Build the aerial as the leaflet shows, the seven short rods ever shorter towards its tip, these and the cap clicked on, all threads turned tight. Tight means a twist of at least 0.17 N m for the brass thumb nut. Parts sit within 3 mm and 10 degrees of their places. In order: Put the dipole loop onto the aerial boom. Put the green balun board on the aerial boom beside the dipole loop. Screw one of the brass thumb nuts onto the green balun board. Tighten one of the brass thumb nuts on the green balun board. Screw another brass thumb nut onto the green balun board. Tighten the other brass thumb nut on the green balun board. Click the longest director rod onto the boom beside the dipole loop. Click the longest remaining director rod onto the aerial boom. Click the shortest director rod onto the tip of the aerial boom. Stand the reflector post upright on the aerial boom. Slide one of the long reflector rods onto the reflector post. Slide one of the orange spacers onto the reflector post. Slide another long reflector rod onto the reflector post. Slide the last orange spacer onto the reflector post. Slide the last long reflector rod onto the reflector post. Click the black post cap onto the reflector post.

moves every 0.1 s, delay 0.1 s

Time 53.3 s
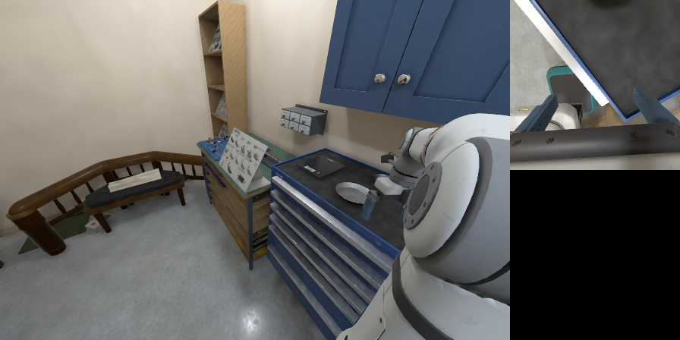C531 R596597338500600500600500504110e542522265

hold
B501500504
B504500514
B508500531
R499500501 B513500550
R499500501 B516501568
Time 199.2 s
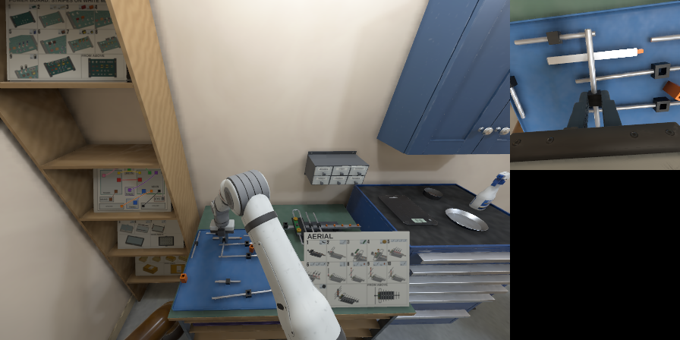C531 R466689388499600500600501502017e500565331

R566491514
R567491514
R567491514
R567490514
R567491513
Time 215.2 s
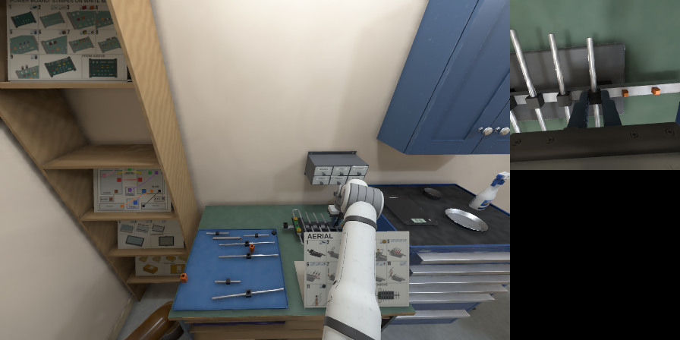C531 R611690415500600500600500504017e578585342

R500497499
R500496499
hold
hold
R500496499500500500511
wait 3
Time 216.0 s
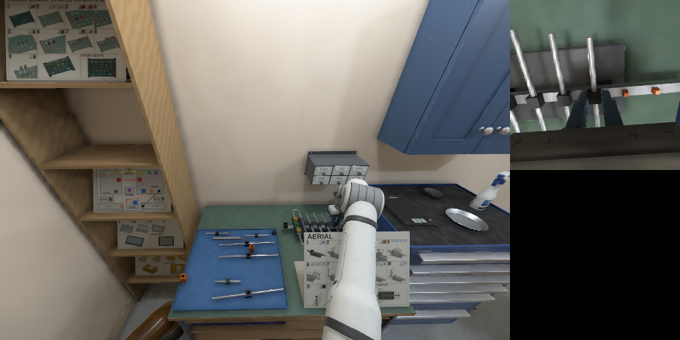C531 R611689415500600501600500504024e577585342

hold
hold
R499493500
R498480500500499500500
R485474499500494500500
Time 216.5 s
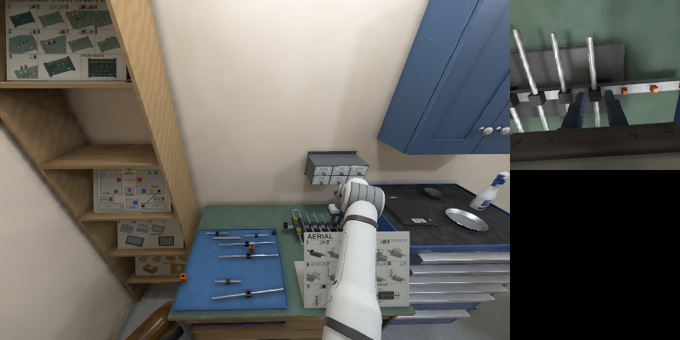C531 R611686415500600500600500504028e577582341

R463479497500485500500
R443489496500477500500
R434495495500473500500
R432497495500473500500
R431498494500472500500
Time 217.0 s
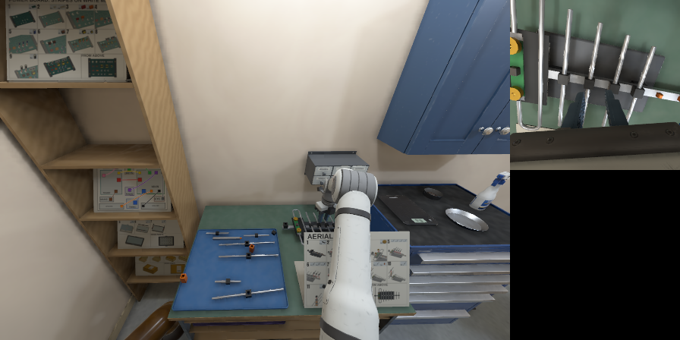C531 R588680413500600501593500536028e566571339

R430498495500472500500
R431498495499472501500
R431498495499472501500
R431498494500472500500
R431498494500472500500
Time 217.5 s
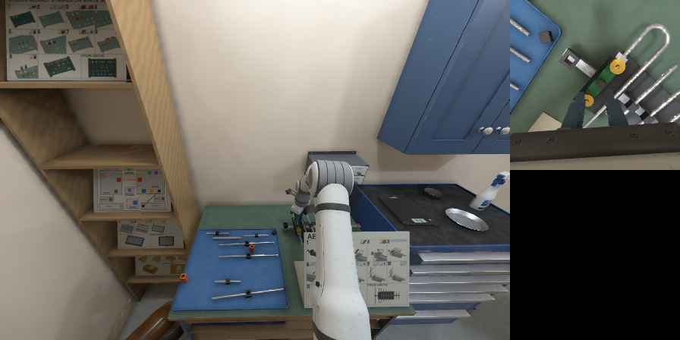C531 R550679409500600500561500579028e544562338

R431498494500472500500
R431498495500473501500
R431498495500473501500
R435502495500474500500
R443509496500476500500
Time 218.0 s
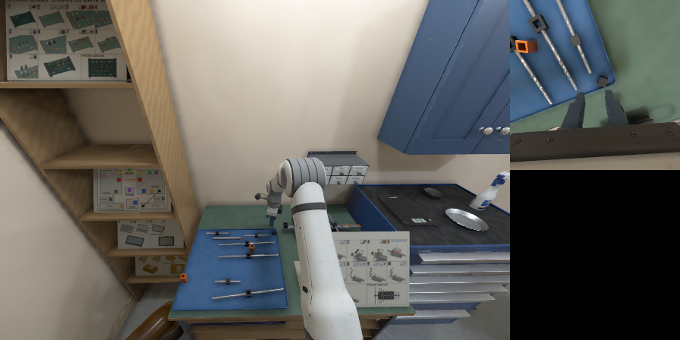C531 R515679406500600500518500598028e526561336

R455517497500482501500
R470525497500488501500
R483529498500493500500
R492527499
R497520500500499500500
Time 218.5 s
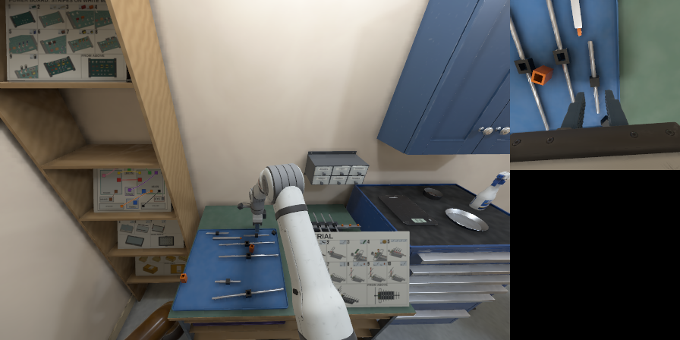C531 R501691405501600500497500600028e517568340

hold
R500502500
hold
hold
R500507500
R500515499
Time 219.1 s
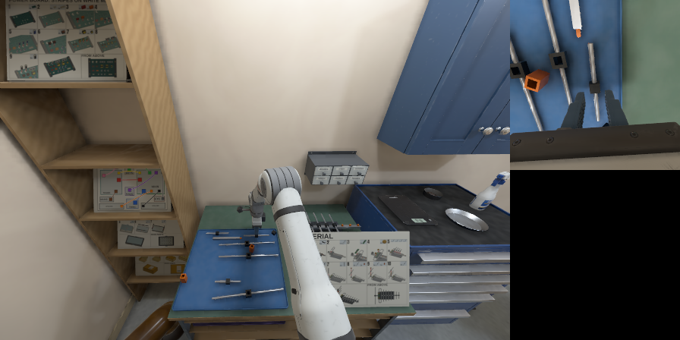C531 R500693405500600500497500600028e517570341

R500519499
R499517500
R500514500
R500513500
hold
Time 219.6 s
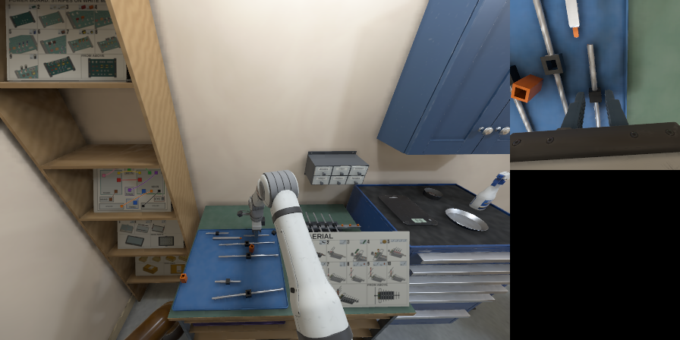C531 R500702405500600500497500600028e516576344

R500503499
hold
hold
hold
R500500500500499500472
hold
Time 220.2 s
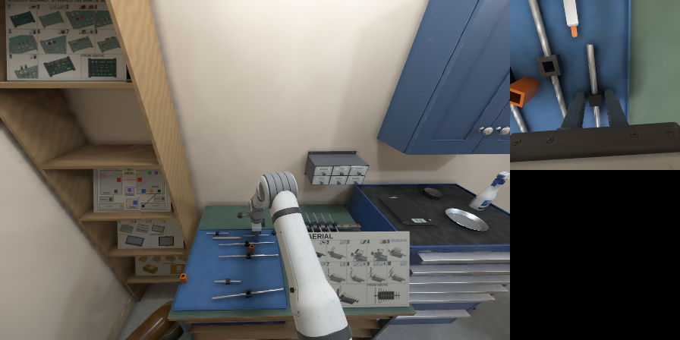C531 R500703405500600500497500600028e516576344

hold
hold
hold
hold
R500493500
R500480500
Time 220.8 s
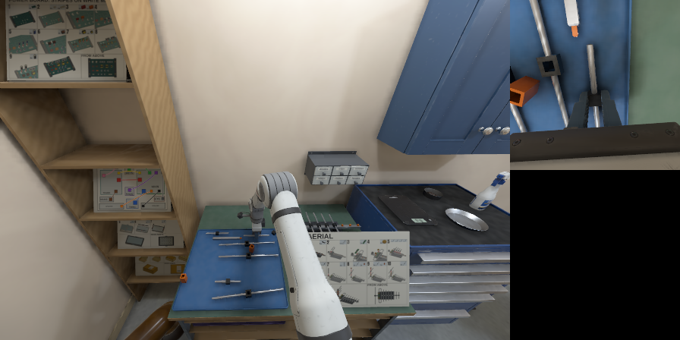C531 R500703405500600500496500600017e516576344

R503466500500502500500
R507456500500503500500
R515455501500505500500
R523460502499508500500
R533469502499512500500
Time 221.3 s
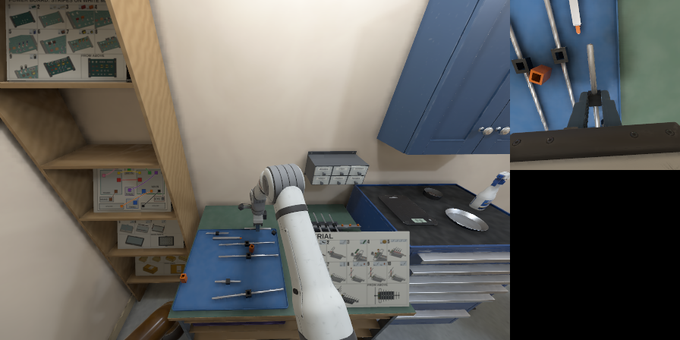C531 R503687405500600501500499600017e519565339

R541478503500515500500
R550487503500518500500
R557495504500521500500
R562501504500523500500
R564503504500524500500
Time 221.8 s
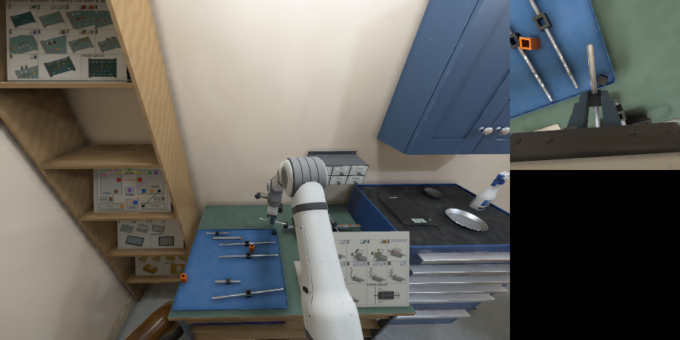C531 R525677407500600500528500596017e531559336

R564503504500524500500
R564503504500523499500
R564503504500523499500
R565503503500524499500
R565503503500524500500
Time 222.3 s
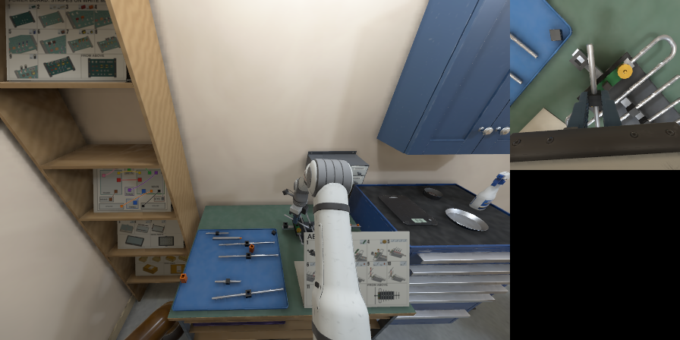C531 R557678409500600500564500577017e548562337

R564503504500524500500
R564503504500524500500
R564503504500523499500
R564504504500523499500
R564503504500524499500
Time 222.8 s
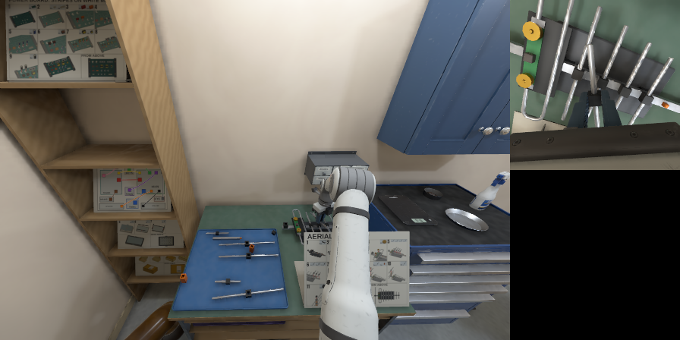C531 R593680412500600500592500540017e569572339

R563504504500523500500
R560504503500522500500
R547508502500517500500
R527512501500510499500
R510512501500504499500
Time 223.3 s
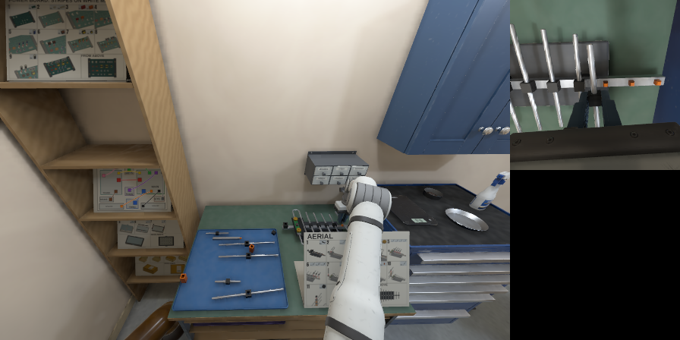C531 R620682414499600499600501507017e581584340

R502506501
hold
R500499500
hold
R500500500
R500504501501500500500
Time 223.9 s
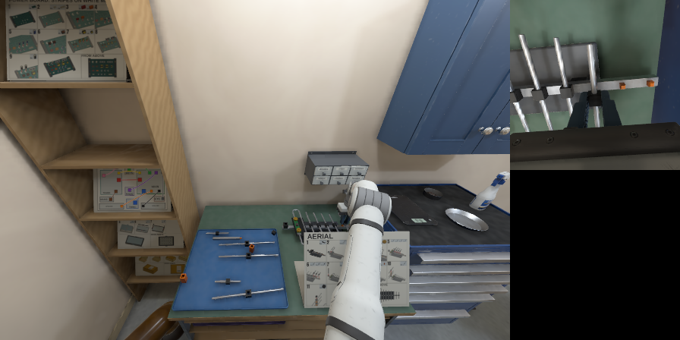C531 R623685414500600499600500503017e583588340

R500507502501499500500
R500509502
R500507502
R499507501
R499506500
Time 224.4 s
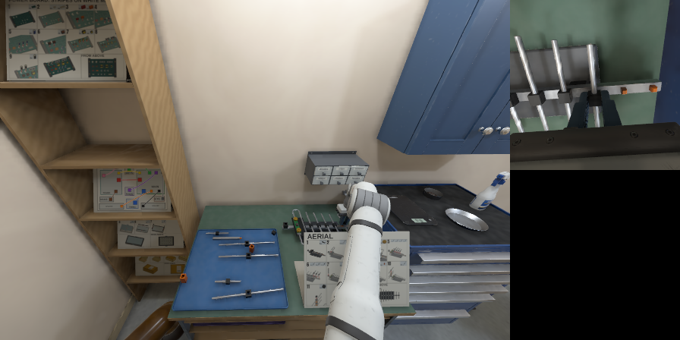C531 R623689415500600500600500504017e583590341

R500506499
R500505499
hold
R500501500
hold
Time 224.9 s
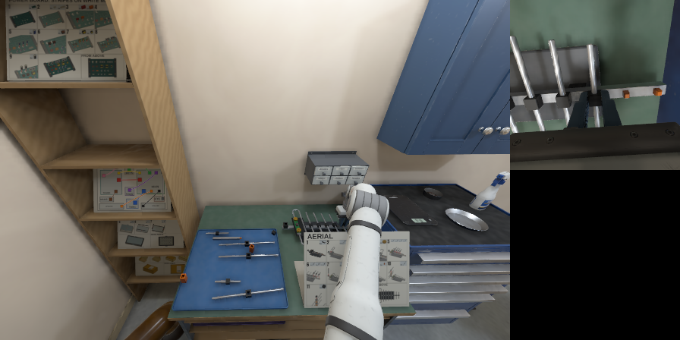C531 R622691415500600500600500504017e583591342

hold
R500506500
R500510499
R500511499
R500510499
R500505499
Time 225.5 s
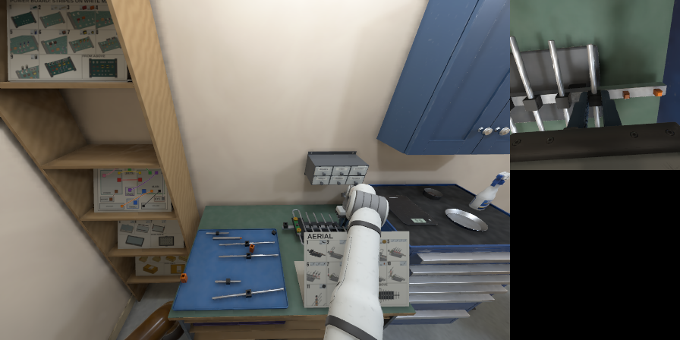C531 R623691416500600500600500504017e584592342

R500500499
R500498499
R500497499
R500496499
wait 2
R500496499501500500511
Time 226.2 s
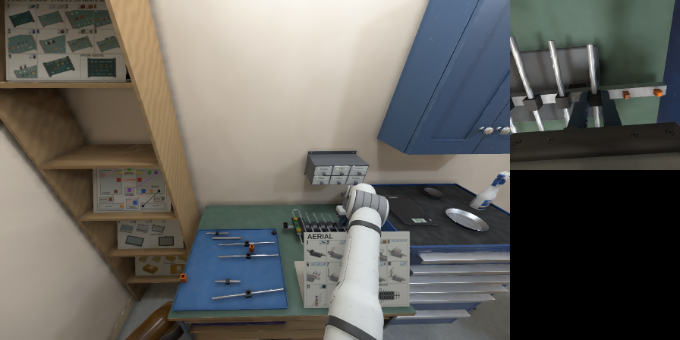C531 R622691415500600500600500504017e583592341

hold
hold
hold
R500493501
R499480500
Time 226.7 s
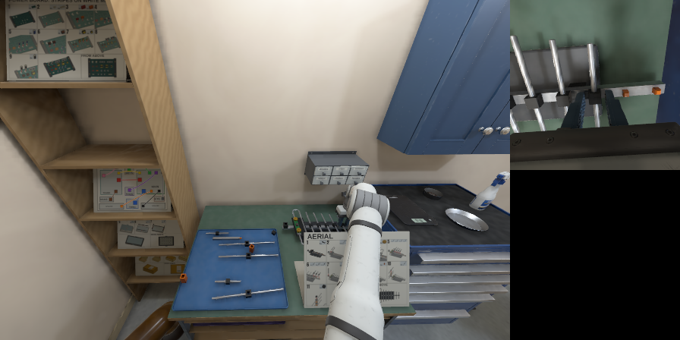C531 R622690415500600501600500504028e583590341

R492470500500498500500
R479468499500495500500
R462475499500491500500
R447487499500487500500
R436497498499484500500
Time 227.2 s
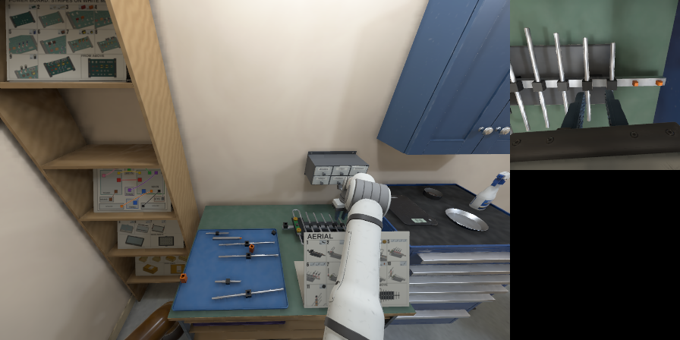C531 R609678415500600501599500515028e575577339

R433502499499483500500
R433502498500483500500
R433502498500483501500
R433501498500483501500
R432501498500483500500
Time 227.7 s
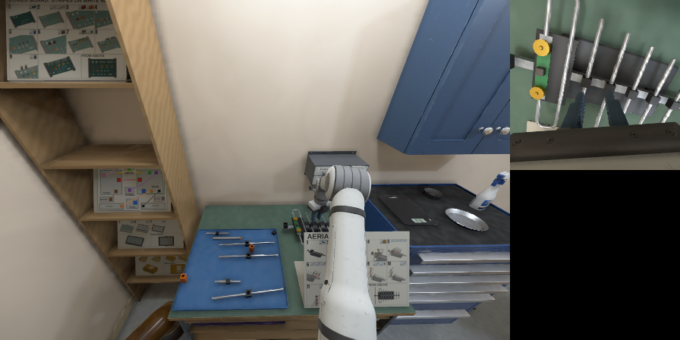C531 R578678413500600501591500541028e561568339

R432502498500483500500
R433502498500484501500
R433502498499484501500
R433502498500483500500
R433501498500483500500
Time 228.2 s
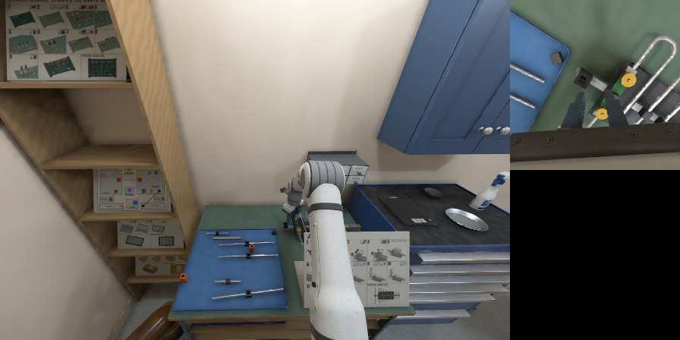C531 R541680412500600500573500568028e539564339

R433501498500483500500
R433502498500483501500
R433503498500483501500
R433502498500484501500
R433502498500484500500
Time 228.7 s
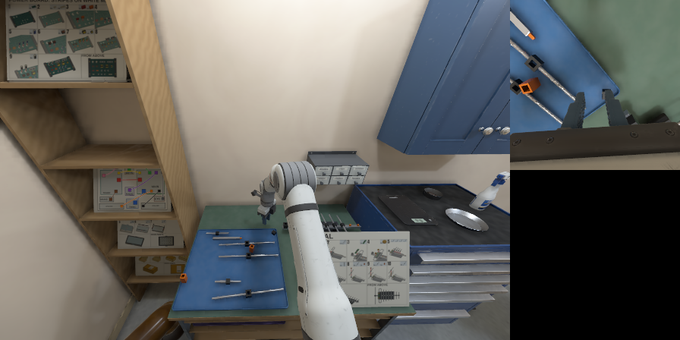C531 R507681410500600500550500587028e522565339

R433502498500483500500
R433502498500483500500
R433502498500483501500
R433502498500483501500
R433502498500483500500
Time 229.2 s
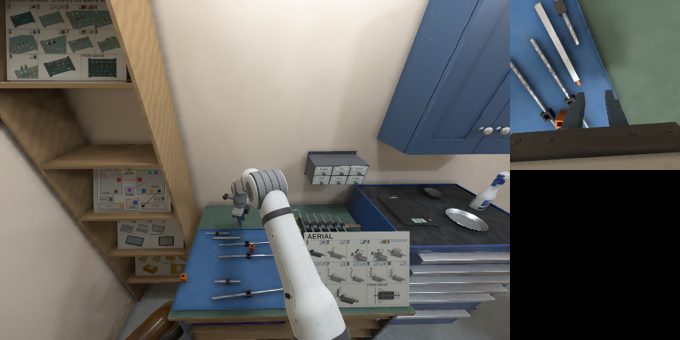C531 R473682409500600500522500597028e504572338

R433502498500483500500
R440507498500485501500
R452514499500488501500
R469520499500492500500
R484522500
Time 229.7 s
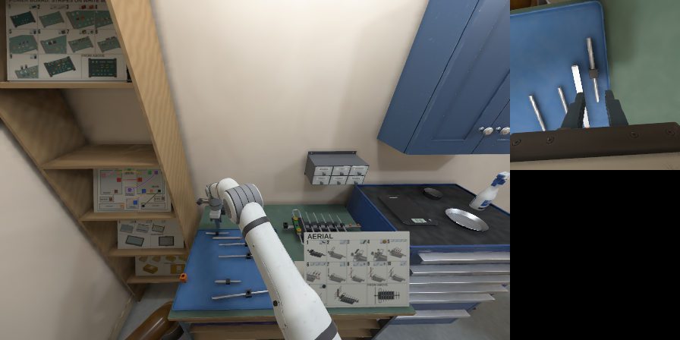C531 R446687408501600500499500600028e489586338

R494517500
R499509500500500501500
hold
hold
R501509499500499500493
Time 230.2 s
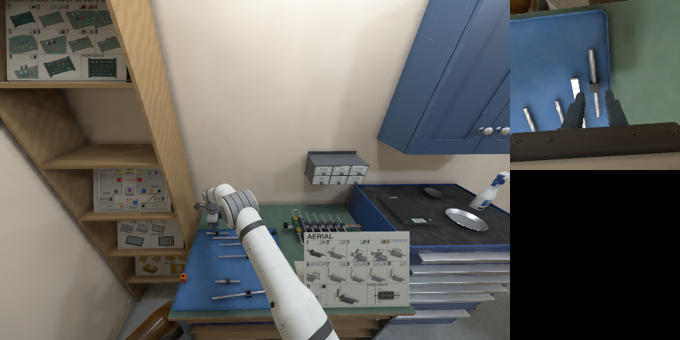C531 R444692408500600500498500600028e488589339

R501517499
R501520499
R500516500
R500513500
R500512500
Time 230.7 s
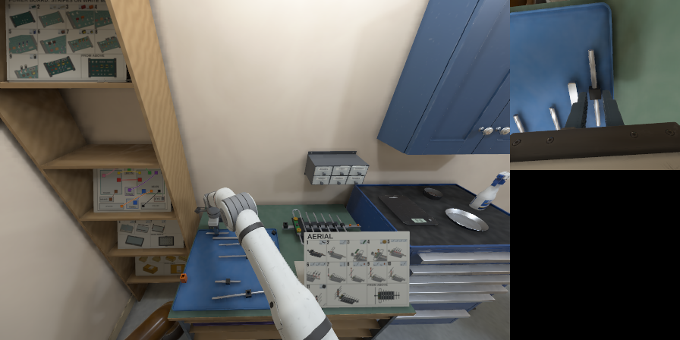C531 R444699408500600500497500600021e487593340

R500507500
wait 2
R500500500
hold
R500500500500500500479
hold
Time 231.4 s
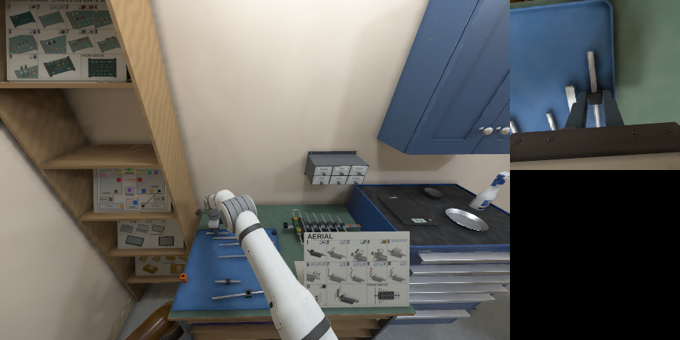C531 R444702408500600500497500600021e487596341

hold
hold
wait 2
R500492500
R501479500
R505465500501501500500
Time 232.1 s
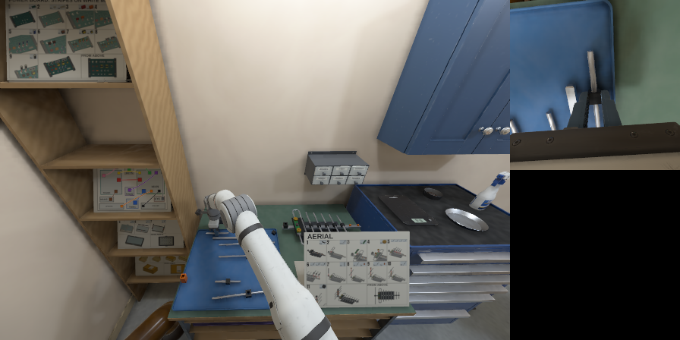C531 R444700408500600500497500600017e487593340

R513457500500503500500
R526459500500506500500
R539469501500509500500
R552481501500512500500
R561490502499515500500
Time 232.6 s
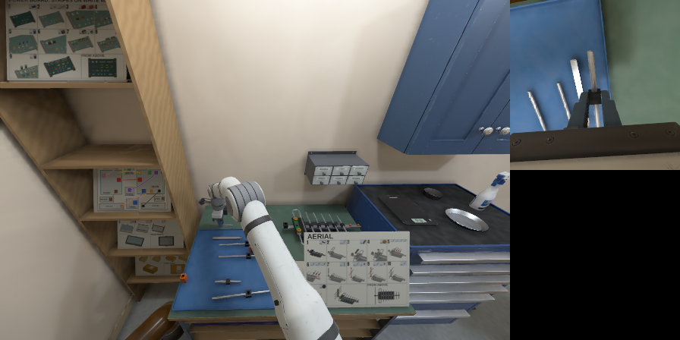C531 R457682408500600501507499600017e497576337

R567495502499516500500
R569497501500516499500
R569498501500516499500
R568498501500516499500
R568497502500516500500
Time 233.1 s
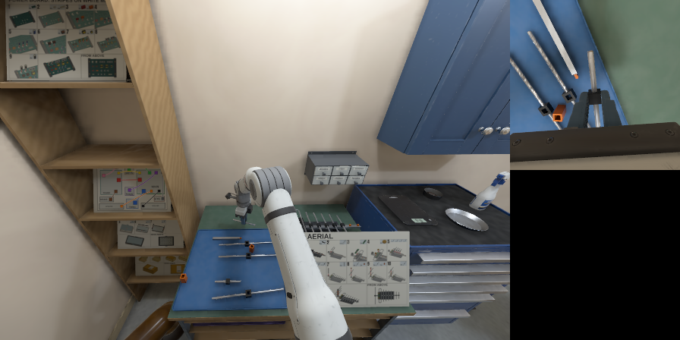C531 R490680410500600500534500594017e515566338

R568497502500516500500
R569497501500516500500
R569498501499517499500
R568497502500517499500
R568497501500516500500
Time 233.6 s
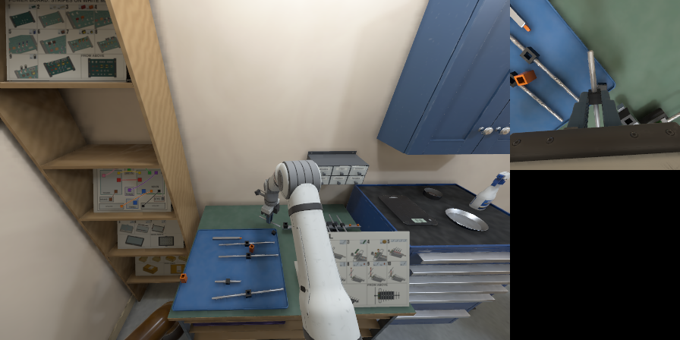C531 R525679411500600500560501580017e533563339

R568497501500516500500
R569498501500516500500
R568498502500516499500
R568498501500516499500
R568497501500516499500
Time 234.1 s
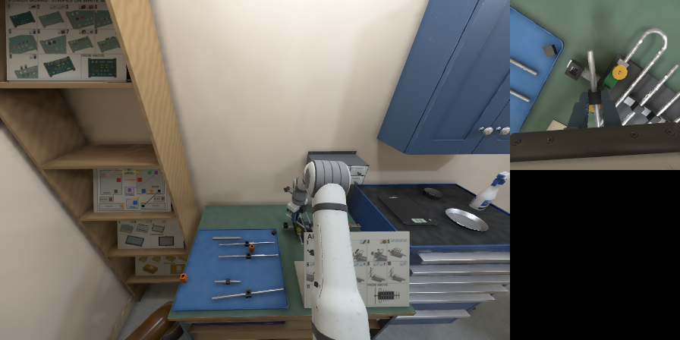C531 R556678412499600500578501563017e548563338

R569497502500516500500
R569498502500516500500
R569498501500517500500
R568498501500517499500
R568497501500516499500
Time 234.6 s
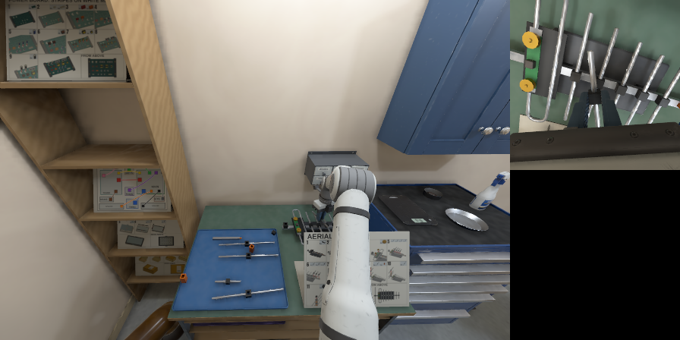C531 R591677413499600500592501538017e566570338

R568498501500516500500
R568498501500516500500
R561503501500515500500
R549510501500511499500
R533518501500508499500
